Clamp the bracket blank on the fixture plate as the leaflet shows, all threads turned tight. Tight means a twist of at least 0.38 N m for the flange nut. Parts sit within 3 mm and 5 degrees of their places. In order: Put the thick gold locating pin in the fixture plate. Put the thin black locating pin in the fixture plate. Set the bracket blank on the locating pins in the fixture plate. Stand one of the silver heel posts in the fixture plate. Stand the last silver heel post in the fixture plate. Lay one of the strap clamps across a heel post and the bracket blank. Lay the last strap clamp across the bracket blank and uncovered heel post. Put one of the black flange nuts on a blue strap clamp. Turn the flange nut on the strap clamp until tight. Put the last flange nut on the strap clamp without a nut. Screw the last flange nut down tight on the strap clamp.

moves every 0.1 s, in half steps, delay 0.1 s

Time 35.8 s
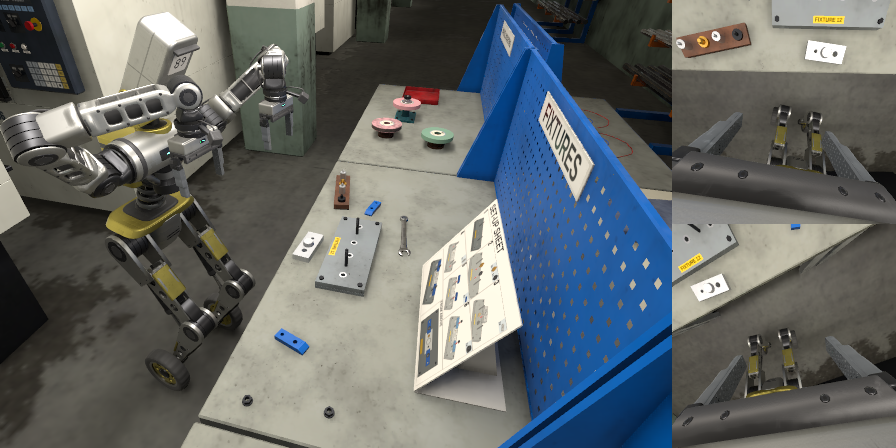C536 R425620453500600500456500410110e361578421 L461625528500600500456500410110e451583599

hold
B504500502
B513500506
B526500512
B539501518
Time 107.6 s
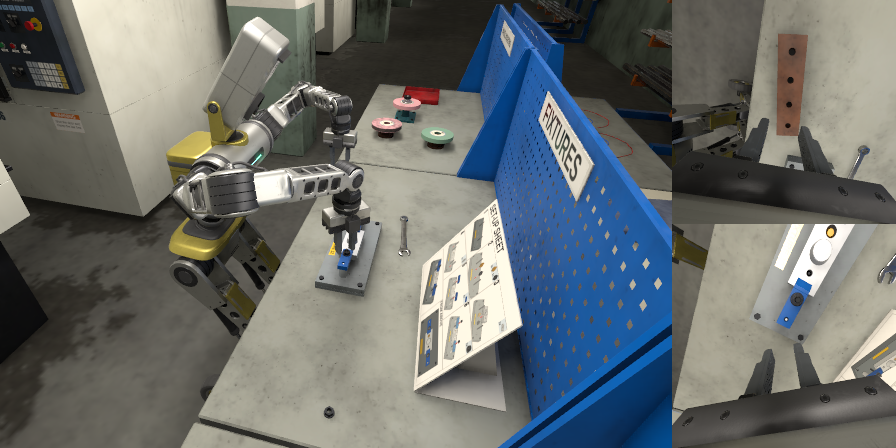C536 R510662439501600501580499560028e454594395 L509664567500600500597500476042e473621629

R489502375498394501500e436542445
R489508379500396500500e445556451
R489514382500398500500e449572453
R488518381499400498500e453560465
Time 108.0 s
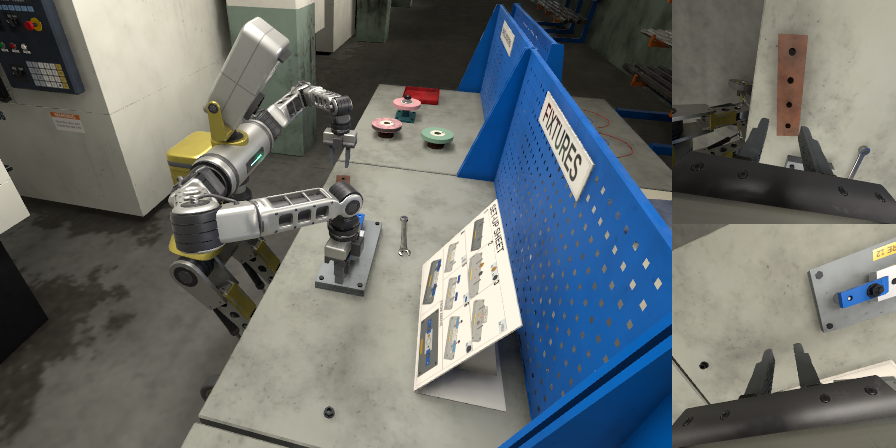C536 R508663413500600501516499599028e442606384 L509664567500600500597500476042e473621629

R488522381497400500504e455544476
R488524385497402500500e464530484
R490526387500404500500
R490530387500404500500
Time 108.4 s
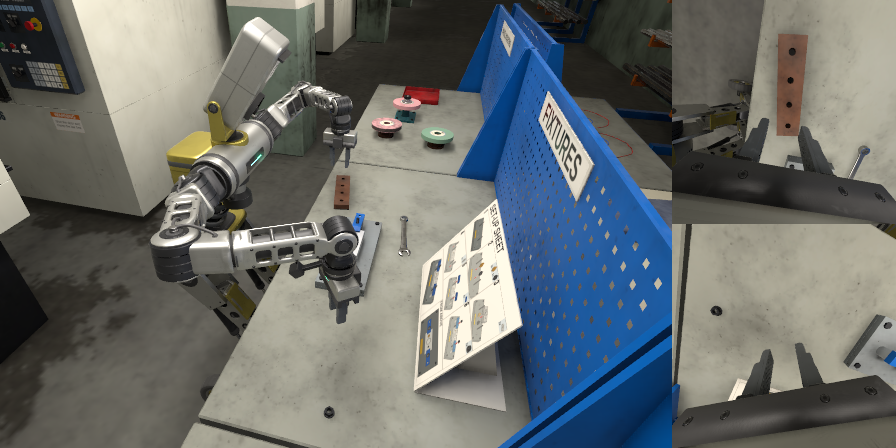C536 R506667391500600500456500590032e435612380 L509665567500600500597500476042e473621629

R490534387499404498500
R489540389499404498504
R490548391499406498500
R492554407497420500500
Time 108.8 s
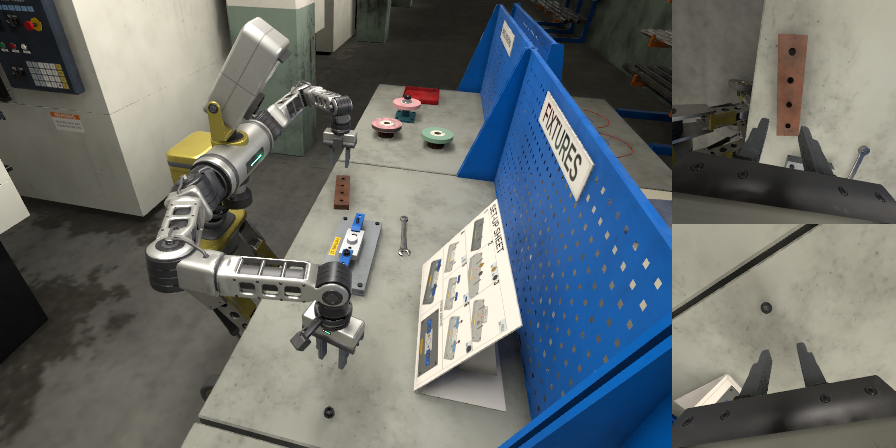C536 R503677364500600501406500533036e432618379 L509665567500600500597500476042e473621629

R494556437497444500500
R499546468499468498500
R502528489
R502512499
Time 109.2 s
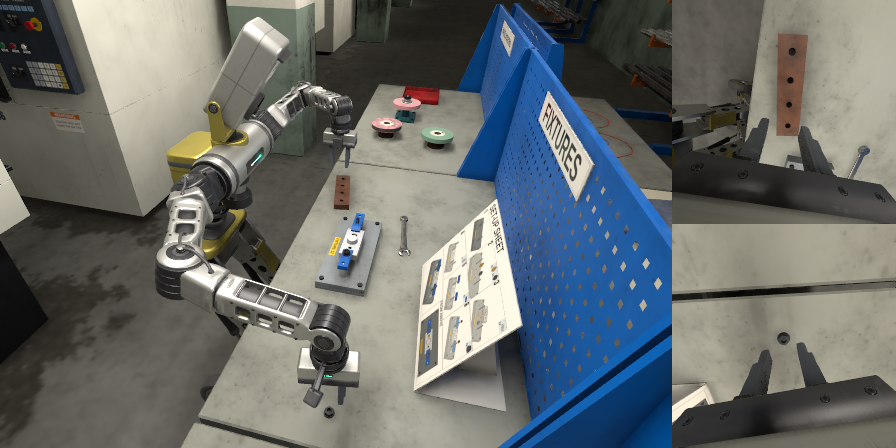C536 R502686355500600500400500506036e434622379 L509665567500600500597500476042e473621629

R501504502
hold
hold
R501522502500498500500e506500501
R500544503e510506500
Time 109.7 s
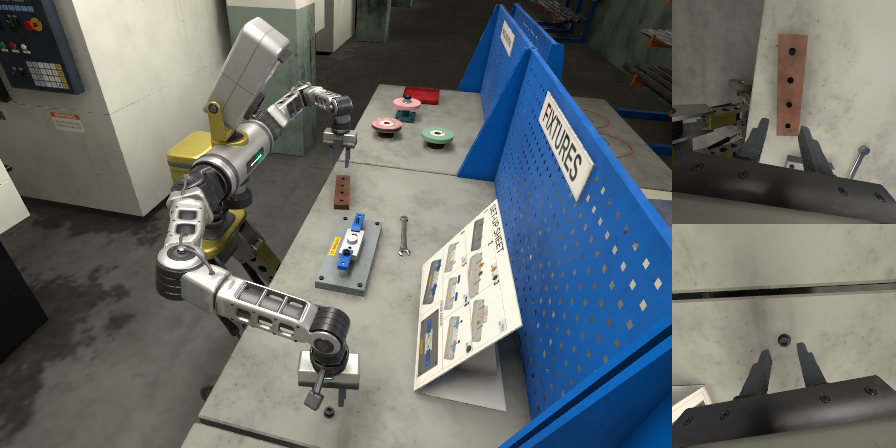C536 R502687355500600500400500506036e434622379 L509665567500600500597500476042e473621629

R500550503500498500500
R501540502
R500524500
R500512500
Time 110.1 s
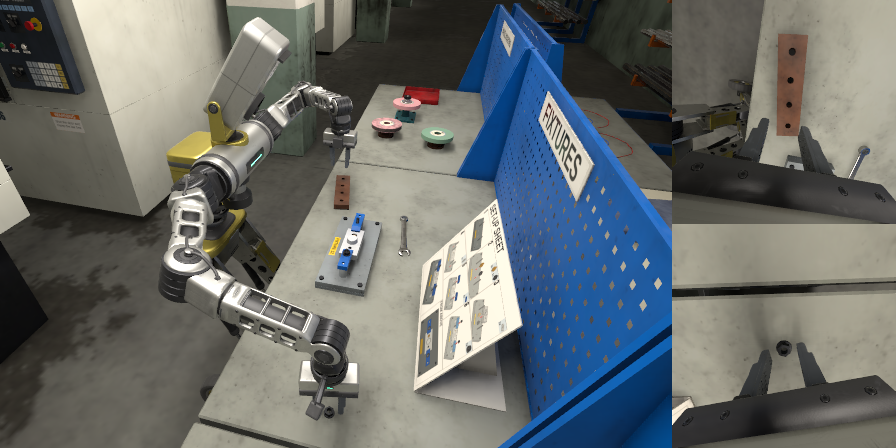C536 R502696355500600500400500505036e436624379 L509665567500600500597500476042e473621629

hold
hold
R500500500500500500464
hold
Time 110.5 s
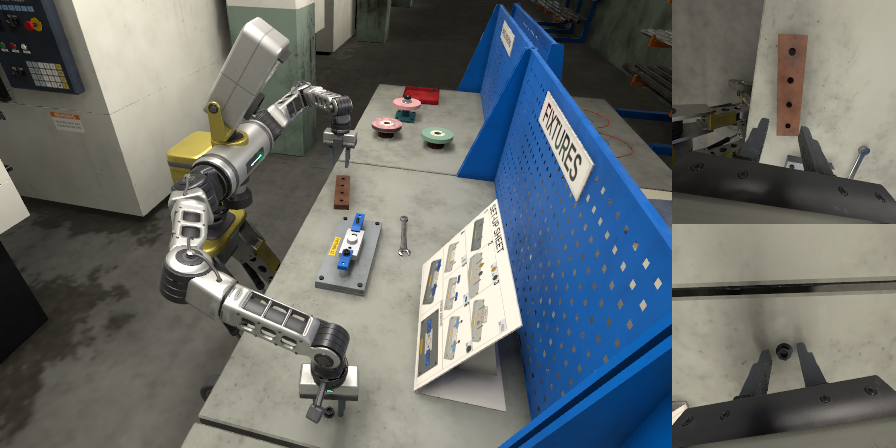C536 R502697355501600500400501505036e436624379 L509665567500600500597500476042e473621629

hold
hold
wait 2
R502476513500492500500
R506452535500482500500
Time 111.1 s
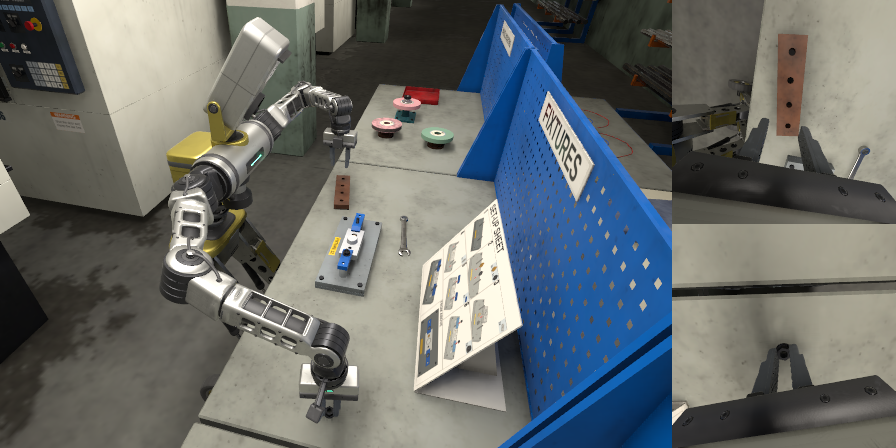C536 R502697356500600500400500504016e436623379 L509665567500600500597500476042e473621629

R510444572500466500500
R513450604500452503500
R516458622500444503500
R518464628500440500500e514478505
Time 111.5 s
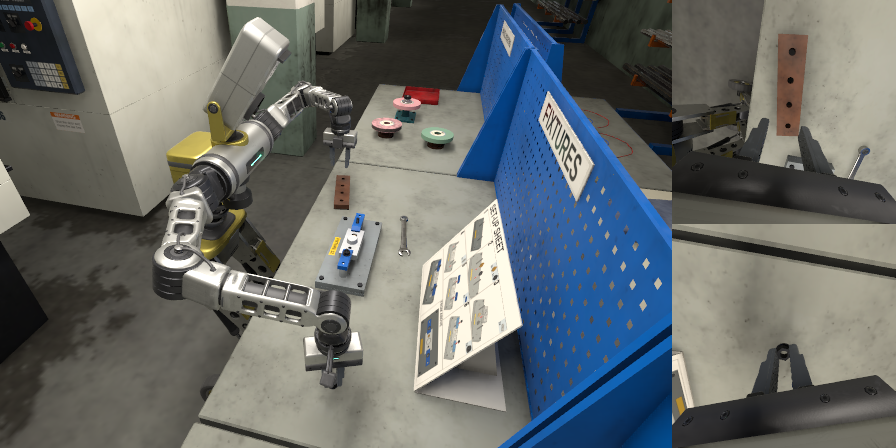C536 R505686373500600499403500476016e434620379 L509665567500600500597500476042e473621629

R518470628502440499500
R518472628503438500500
R518474628501438502500
R518476630501440502500
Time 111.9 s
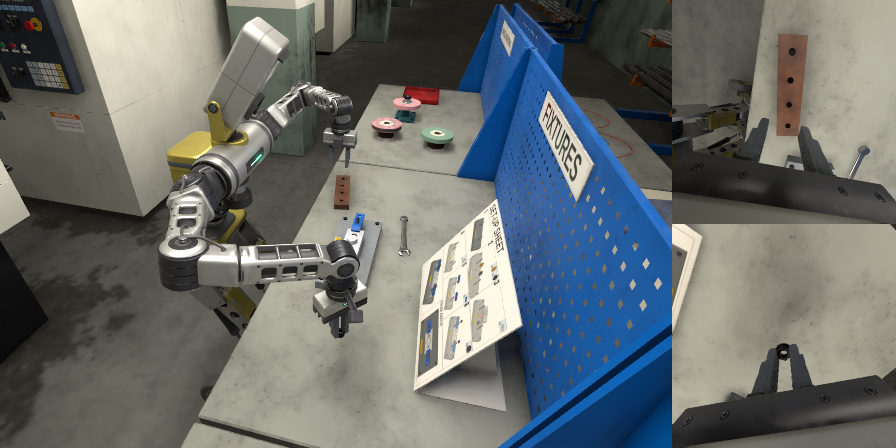C536 R508679400500600500423500436016e440616381 L509665567500600500597500476042e473621628

R518476630500440500500e563474529
R519478629500438500500e567472535
R519480629502438499500e573476543
R519482629503440500500
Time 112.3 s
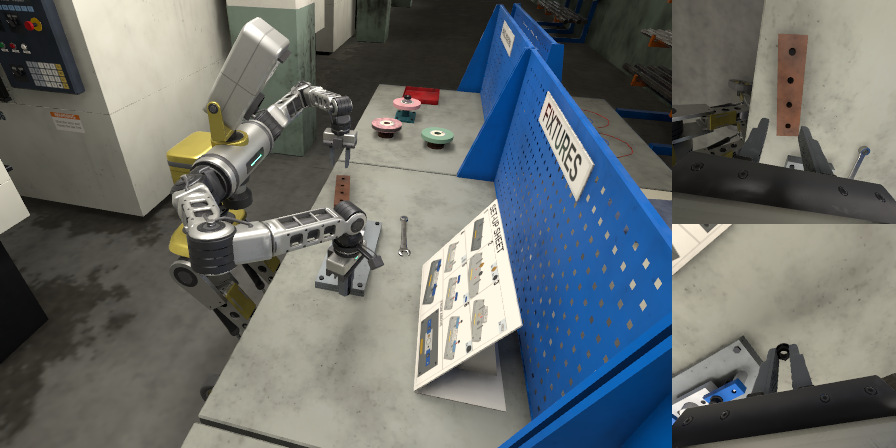C536 R512674427500600499459499409016e455611389 L509665567500600500597500476042e473621628

R518482630501440502500
R518484630500438500500
R519486629502438499500e574486575
R518488628502438499500e570488583
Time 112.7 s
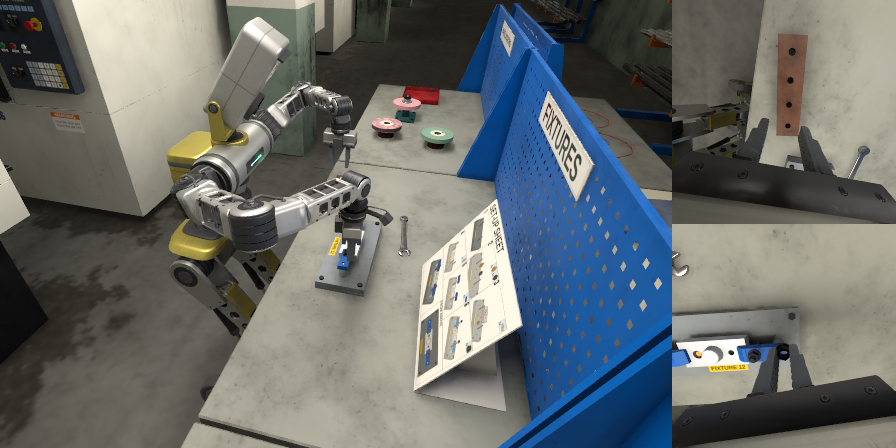C536 R516671455500600500504500400016e472608403 L509665567500600500597500476042e473621629

R519488629502438499500e567492592
R518492630500438500500
R518496628500440500500
R518502620502444499500
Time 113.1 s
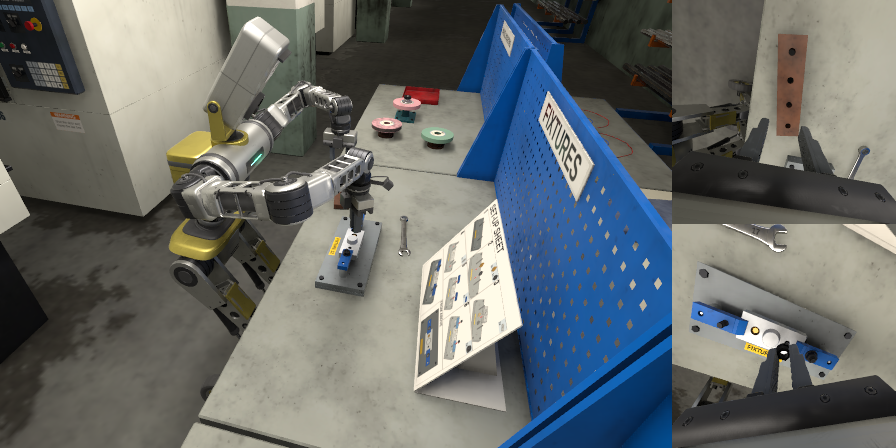C536 R520668483500600500548500412016e485607424 L509665567500600500597500476042e473621629

R514514594502456499500
R509524563502470499500
R505522531502484499500
R503514508
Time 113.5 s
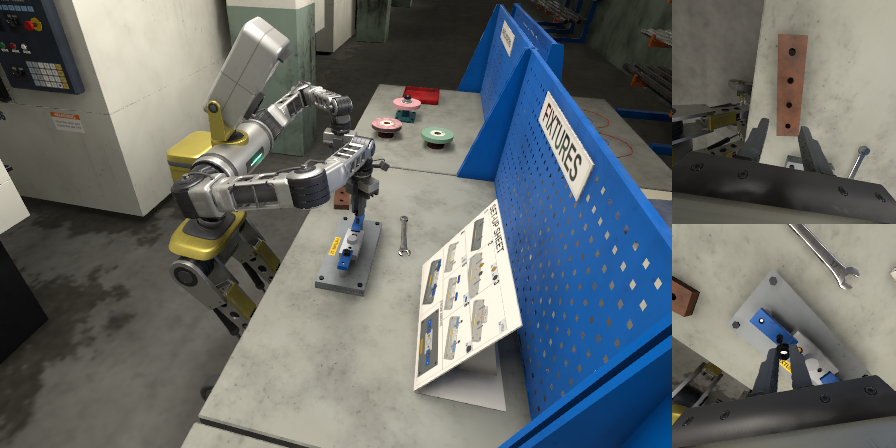C536 R522671500500600500570500429016e490610436 L509665567500600500597500476042e473621629

hold
hold
R500500500
hold
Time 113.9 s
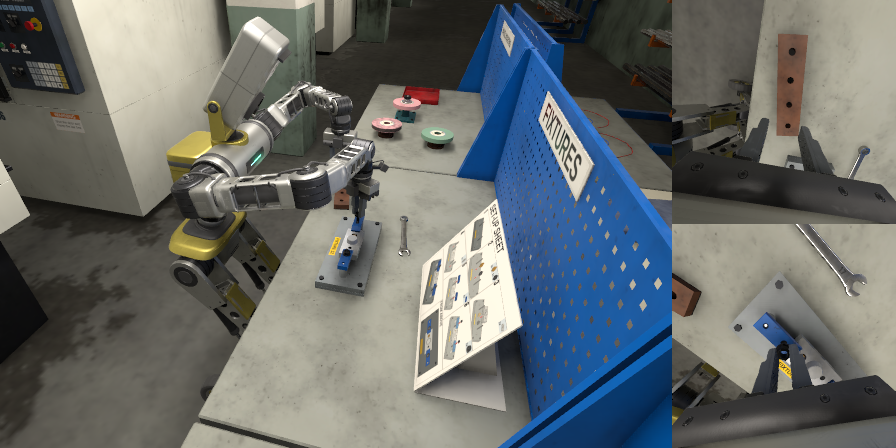C536 R523673501500600501572500430016e490612437 L509665567500600500597500476042e473621629

hold
R499502498
R499506498
R499512498
R500514500
R500516500
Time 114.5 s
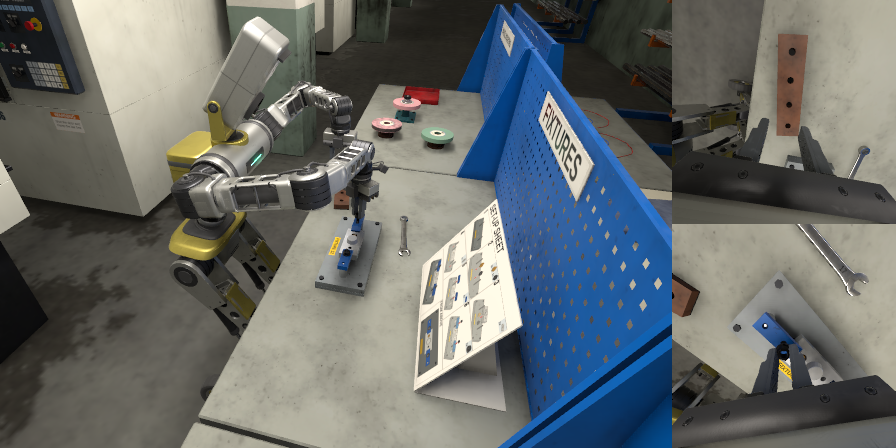C536 R523675501500600501572500430016e490613437 L509665567500600500597500476042e473621629

R498516501
R498516501
R500516500
hold
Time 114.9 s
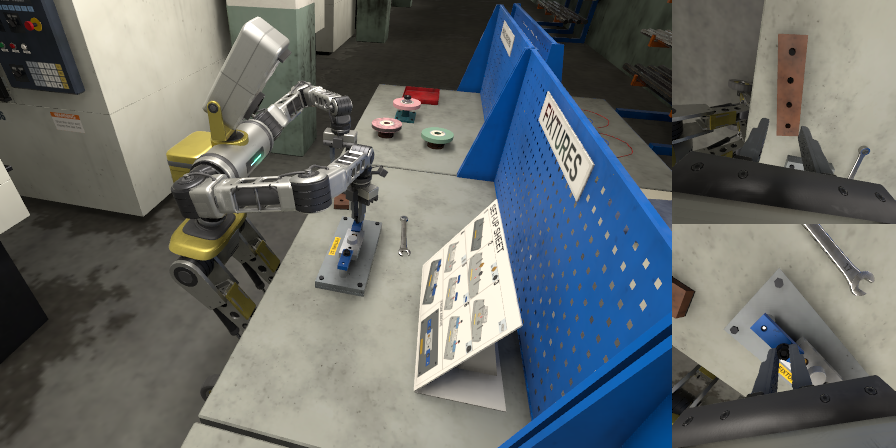C536 R522678501500600501572500430016e491614437 L509665567500600500597500476042e473621629

hold
R500502500500548500500e499488506
R500502500500594500500
R500502500500616500500
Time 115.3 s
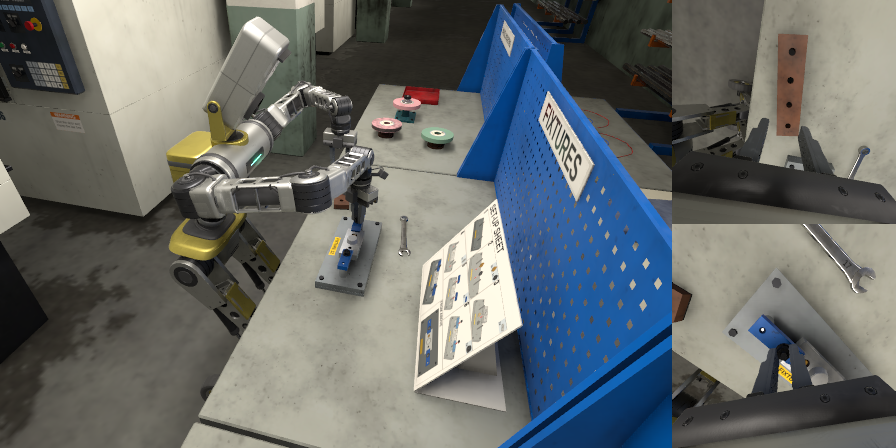C536 R523679501500600500554500416016e490612437 L509665567500600500597500476042e473621629

R500500500500616500500
R500500500500616500500
R500500500500616500500
R500500500500618500500e497480510
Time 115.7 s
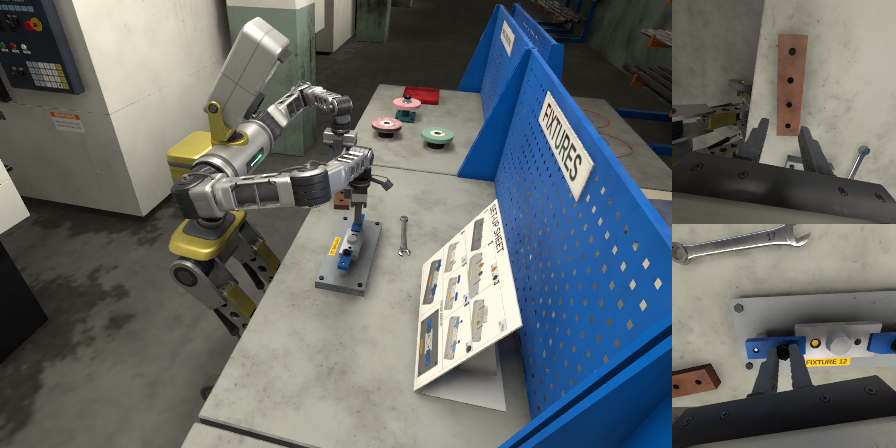C536 R522679501500600500473500404016e490610438 L509665567500600500597500476042e473621629

R500500500500618500500
R500500500500616500500
R500500500501616502500
R500500500500616500500e495478511
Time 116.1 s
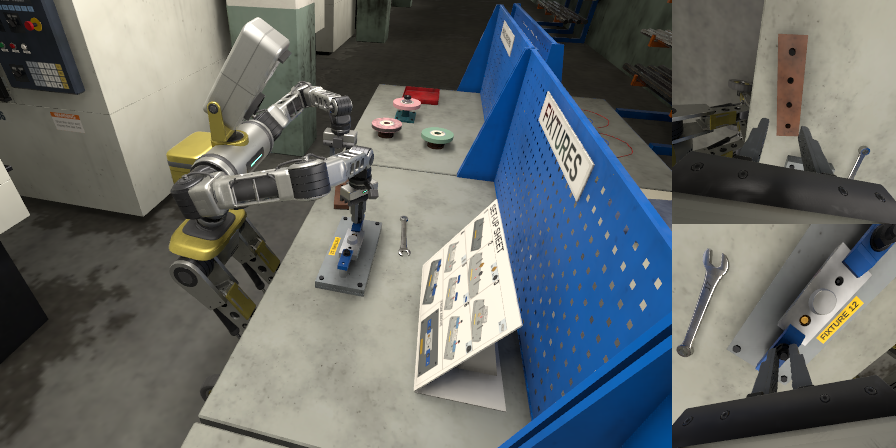C536 R523679501500600500415500448016e489607439 L509665567500600500597500476042e473621629

R500500500500616500500
R500500500500616500500
R502500499500616500500
R502500499500616500500e492476513
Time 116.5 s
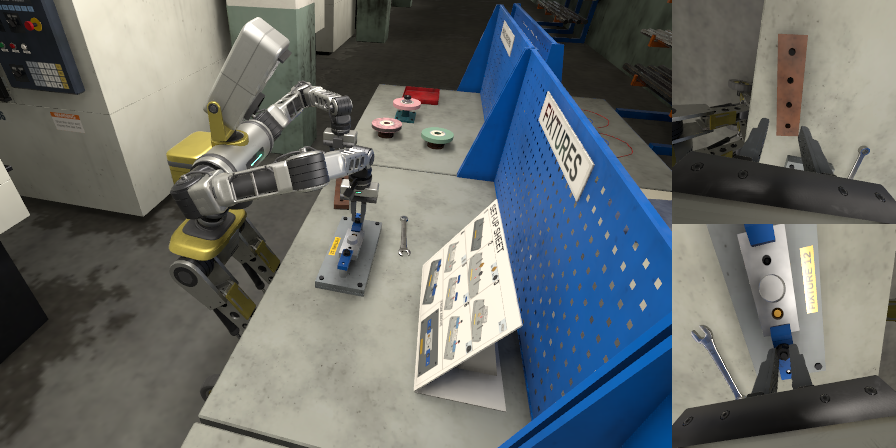C536 R523679501500600500408500540016e488602442 L509665567500600500597500476042e473621628

R500500500500616500500
R500500500500618500500
R500500500500616500500
R500500500500616500500e488472518
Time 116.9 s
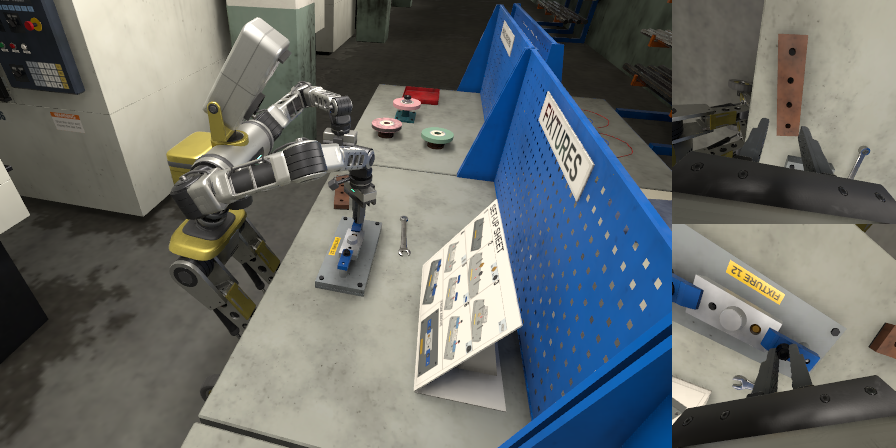C536 R523679501500600500460500592016e487598444 L509665567500600500597500476042e473621628

R500500500500616500500
R500500500500616500500
R500500500500616500500
R500500500500616500500e492484513
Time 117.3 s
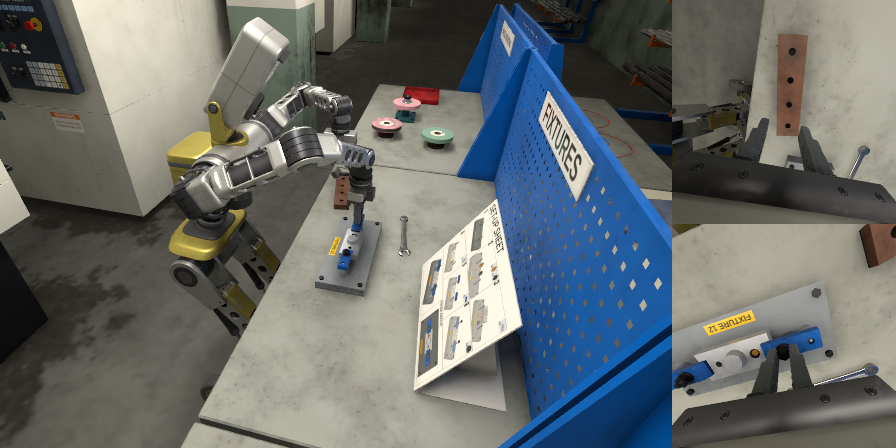C536 R523679501500600500543500590016e485593448 L509665567500600500597500476042e473621628

R500500500500616500500e497494502
R500500500500616500500e497494502
R500500500500610500500
R500500500500578500500
